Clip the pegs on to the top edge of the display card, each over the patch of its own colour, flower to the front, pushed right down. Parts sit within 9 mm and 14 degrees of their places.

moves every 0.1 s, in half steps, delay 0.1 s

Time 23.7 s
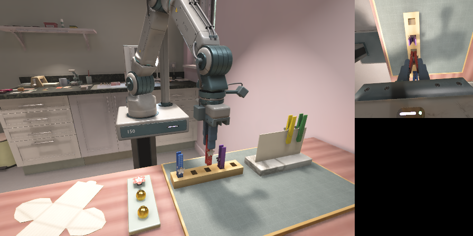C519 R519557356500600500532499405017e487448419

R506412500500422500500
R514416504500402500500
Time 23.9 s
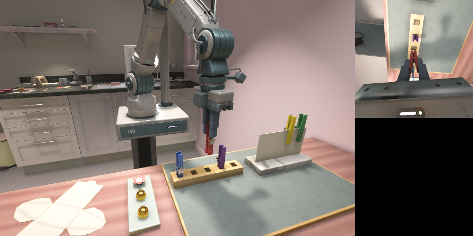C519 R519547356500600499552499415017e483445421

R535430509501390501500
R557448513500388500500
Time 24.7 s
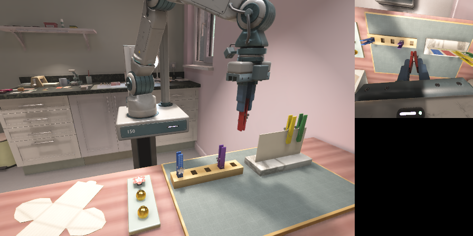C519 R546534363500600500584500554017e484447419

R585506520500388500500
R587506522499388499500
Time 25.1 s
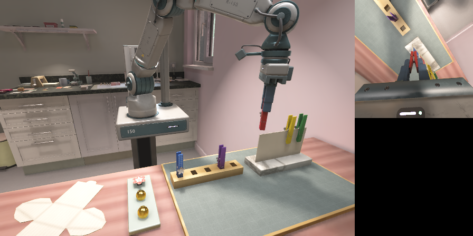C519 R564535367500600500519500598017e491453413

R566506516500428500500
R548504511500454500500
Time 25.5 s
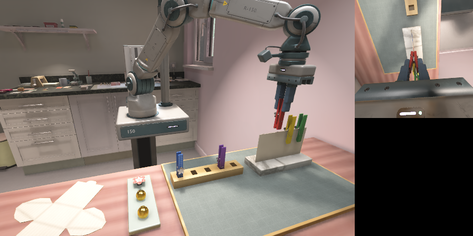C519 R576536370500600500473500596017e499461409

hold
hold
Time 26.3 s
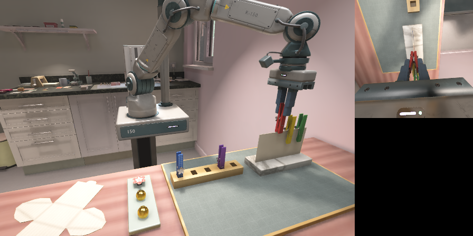C519 R577540370500600499472501596017e500462408

R500548500
R500552500
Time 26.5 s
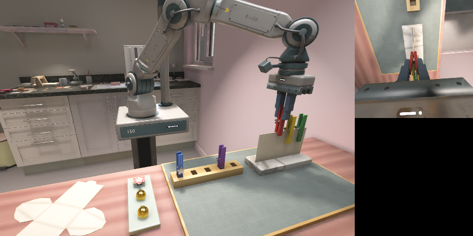C519 R577544370500600500472501596017e501463408

R500542500
R499530499
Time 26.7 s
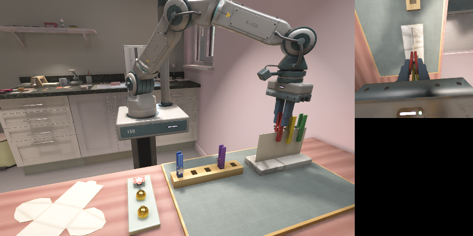C519 R577549370500600499472501596017e502465407

R497518500
hold
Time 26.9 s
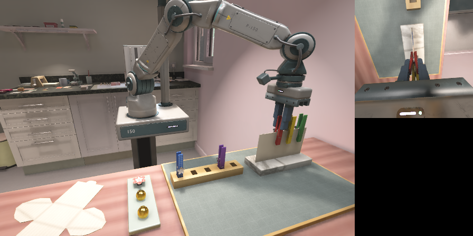C519 R577551370500600499472501596017e502465406

hold
R499504499501502501515
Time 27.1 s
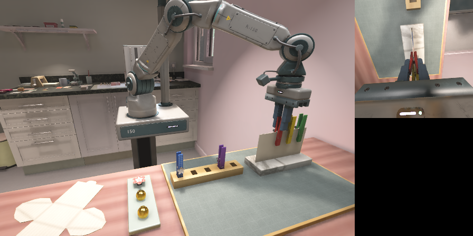C519 R577552370501600499472501596017e502465406

hold
hold
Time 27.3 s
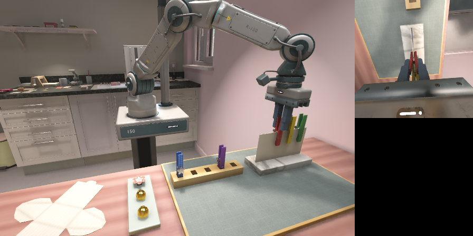C519 R577552370500600500473500596017e502466406

hold
hold
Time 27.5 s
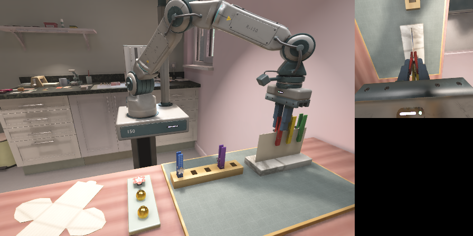C519 R577552370500600500473500596017e502466406

hold
R500498500
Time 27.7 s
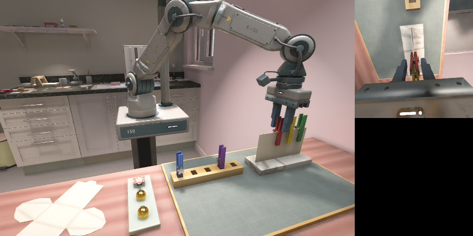C519 R577552370500600500473500596032e502466406

R500478500
R496460498500500500508
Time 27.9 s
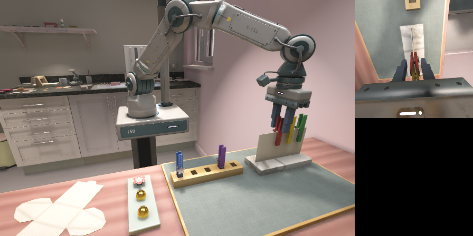C519 R577552370500600500473500596032e502466406

R475448493
R448448487
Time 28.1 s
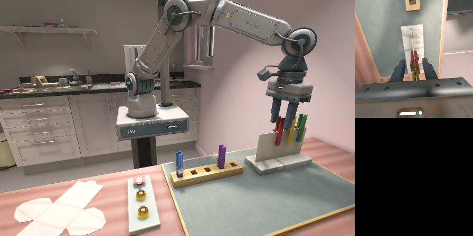C519 R577547370500600500473500596040e502465407

R418468480
R398498473
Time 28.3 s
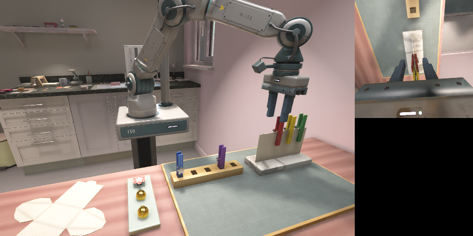C519 R570542368500600500473500596040e498461408

R390518470
R390524470
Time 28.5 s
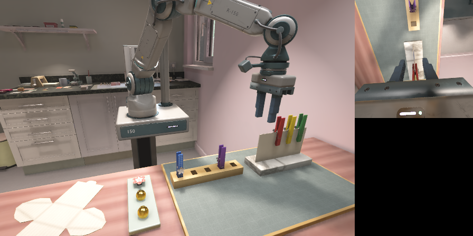C519 R559543365500600500473500596040e490456408

R390526473
R390526473500498500500
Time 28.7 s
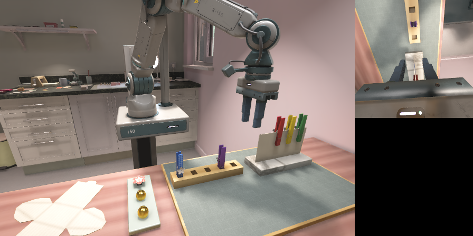C519 R548545362500600500473500596040e484453409

R391526472
R390526470500500500500
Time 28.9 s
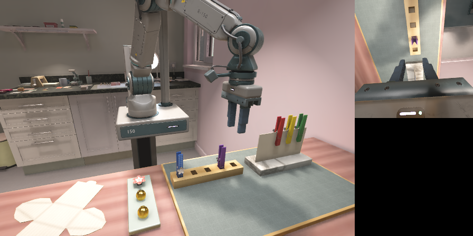C519 R536548360500600500472500596040e478450409

R390526470
R390526473
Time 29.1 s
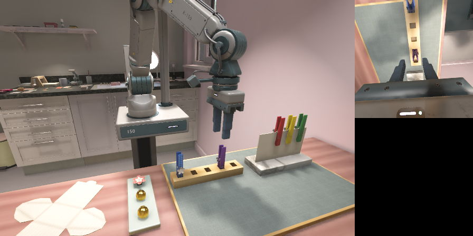C519 R525551357500600500472500596040e472448409

R391526472
R398524473
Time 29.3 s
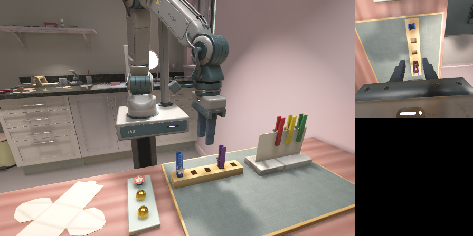C519 R513554354500600500472500596040e467447409

R419520479
R444512486
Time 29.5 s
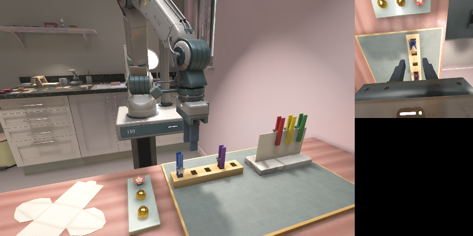C519 R503556351500600500472500596040e463447409

R472506493
hold
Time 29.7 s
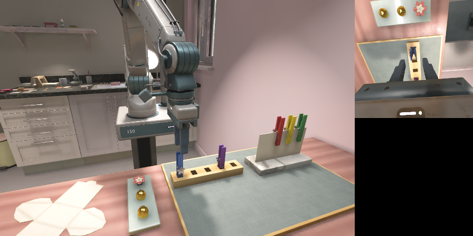C519 R498558350500600500472500596040e460447409

hold
hold
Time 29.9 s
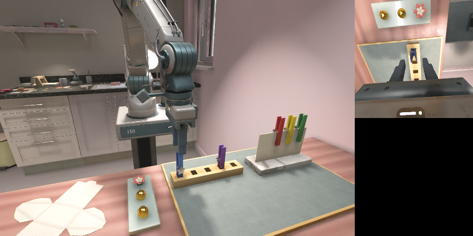C519 R498558350500600500472500596040e460447409

R500514500500498500500
R500532500500496500497
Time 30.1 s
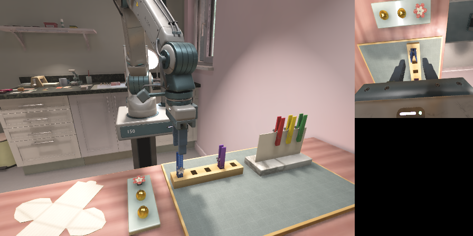C519 R498558350500600500472500596040e460447409

R501546501500496500500
R503548500500498500497
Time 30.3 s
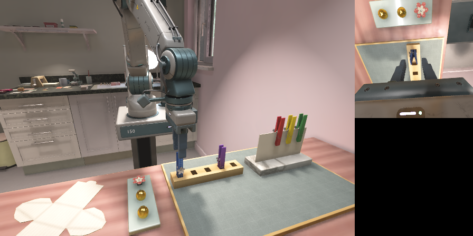C519 R498562350500600500470500596037e460448407

R501538501
R500526500500500500497
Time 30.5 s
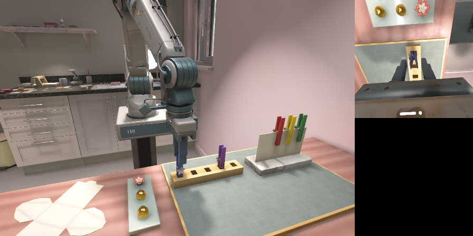C519 R498567350500600500470500595034e461450404

R500512500
R500506500499500499497
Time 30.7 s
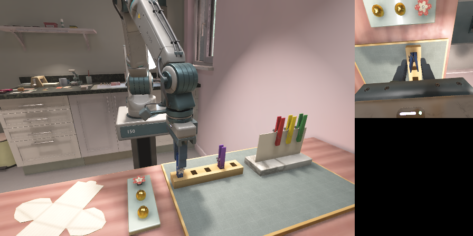C519 R498569350500600500470500595031e461451403

hold
R499500501500500500497
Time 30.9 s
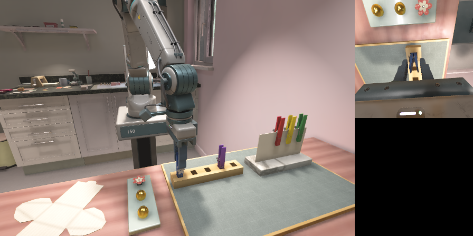C519 R498569350500600500470500595028e461451402

hold
R500500500500500500497
